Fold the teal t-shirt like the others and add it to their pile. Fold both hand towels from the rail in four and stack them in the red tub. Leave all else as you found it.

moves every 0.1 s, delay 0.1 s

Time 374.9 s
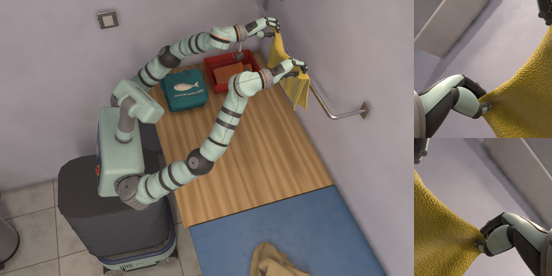C555 R573710461581554524552416515004t513533603i517549605m504549604e491758408 L559710510581554523448584485004t513467603i518451604m504450605e461752527

R488491500 L488491500
R488493500 L489494501
R489496501 L489496502
R490500502499500501500 L489499502e495498509
R490503502 L490503502e495499512
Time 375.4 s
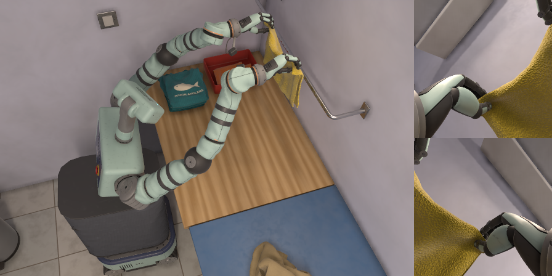C555 R567706461581554524552416515004t513533603i517549605m504549604e489756407 L553706511580555524448584485004t513467603i518451604m504450604e458750528

R490506502 L490507502500500501500
R490510501500500501500 L490510502
R490513502 L490513502499500501500
R491515502 L491515503
R492518503500499501500 L492518504500500501500
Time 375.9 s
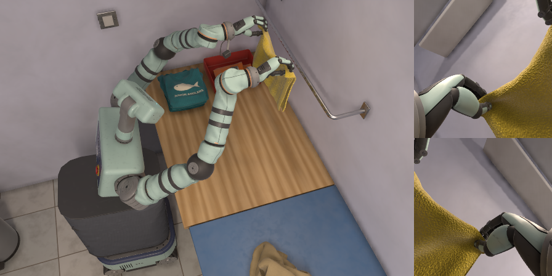C555 R563711463580555523553417516004t513533603i517549605m504549604e492759402 L548711512580555523447583484004t513467603i518451604m504450604e455751538

R493520504500499502500 L492519504500500502500
R493520504499500502500 L494520504
R494520504 L495521504
R496523504e506510491 L496523504499500502500
R497526504500500502500 L497526505
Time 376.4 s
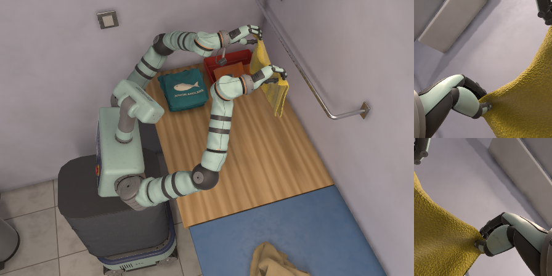C555 R559723465579557523554418516004t513533603i517549605m504549604e495765396 L545723514579557523446582484004t513467603i518451604m504450604e454755548

R497531505499500503500 L497530504499500502500
R498535505 L497535505m500505498
R498537505499500502500 L498538505500500502500e498512516
R497540505 L498540505500500503500e497512515
R497540504500500502500 L497540504499500503500e499514514
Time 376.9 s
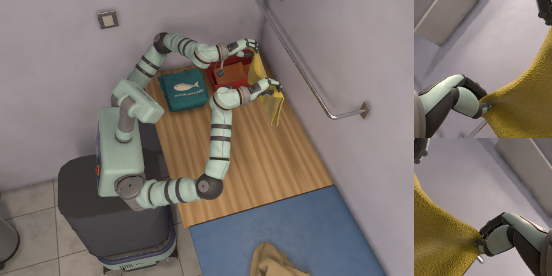C555 R559742468577560522557420517004t513533603i517549605m504549604e499772391 L544742517577559523443581483004t513467603i518452604m504451604e452761557

R497540504500500503500 L497540504499500502500e500515513
R497539504 L497539504499500502500
R498538504499500502500e505517494 L498538504499500503500
R499535504499500503500e504514496 L499535504
R499534503499500503500 L499533503500500502500t502485494
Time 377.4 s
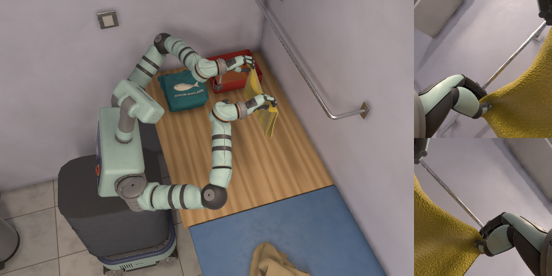C555 R558765471575562522560422517004t513533603i517549605m504549604e503782387 L544765520575563522440578482004t513468603i518452604m504451604e451769565

R499533503499500502500 L499533503499500503500
R500533503499500502500 L500533503499500503500
R501532504499500503500 L502532504500500502500
R502531504499500503500e504514502 L502532504499500503500e505511503
R503531504e503514501 L502531503499500503500e504510502
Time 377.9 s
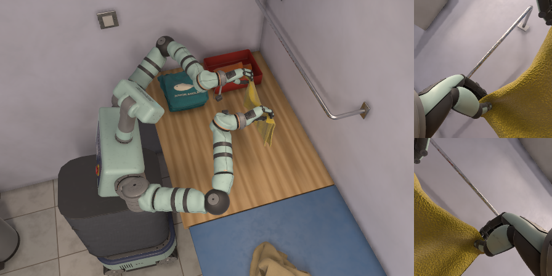C555 R558784473572566521563425519004t513533603i517549605m504549604e505791386 L544784522572566521437575482004t513468603i518452604m504451604e453776569

R503531503500500502500 L503530503500500502500e506513502
R503531503499500503500 L504530503499500502500e506513502
R503528503499500502500 L503528503499500502500
R501516502 L501516501
R500504500
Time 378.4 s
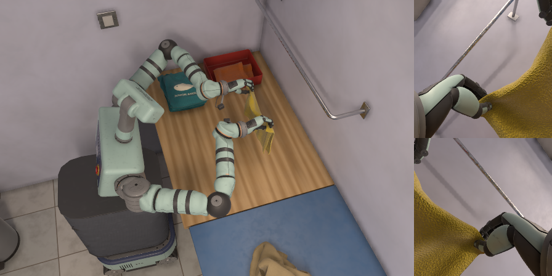C555 R561802475570569520566428520004t513533603i517549604m504548604e506799387 L546802524569569520434572480004t513468603i518452604m504451604e455782570

hold
hold
L499498500
hold
hold
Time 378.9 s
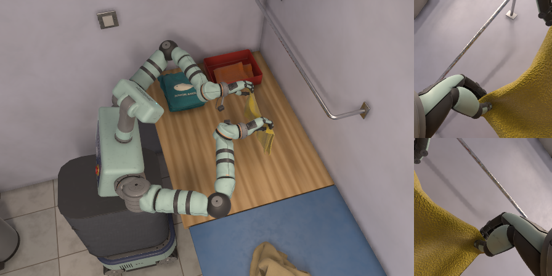C555 R561803475569569520566428520004t513533603i517549604m504548604e507800387 L547803524569569520434572480004t513468603i518452604m504451604e455783570

hold
hold
hold
hold
hold
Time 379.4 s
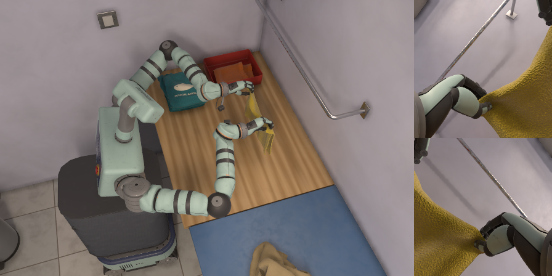C555 R561803475569569520566428520004t513533603i517549604m504548604e507799387 L547803524569569520434572480004t513468603i518452604m504451604e455783570

hold
hold
hold
hold
hold
